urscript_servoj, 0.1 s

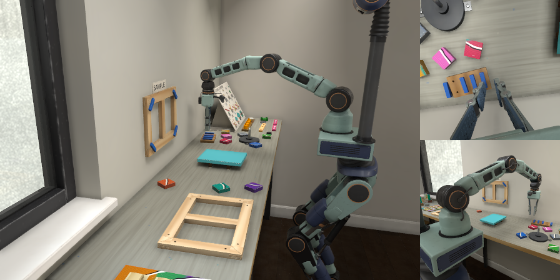R joints 8 61 1 48 0 72 -22, 698 -85 896, 0 1 -100, -25 97 1, 24. Torso joints 333. Base. Camera 52 1648 1362, 33 -90 -28, -94 -35 1
servoj([0.1352, 1.0609, 0.0128, 0.8291, -0.0017, 1.2556, -0.3785])
rq_move(211)
set_torso([0.333])
set_base([0.000, 0.000, 0.0000])

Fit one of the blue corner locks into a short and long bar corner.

servoj([0.1347, 1.0603, 0.0126, 0.8300, -0.0021, 1.2549, -0.3780])
set_base([0.002, -0.010, 0.0000])
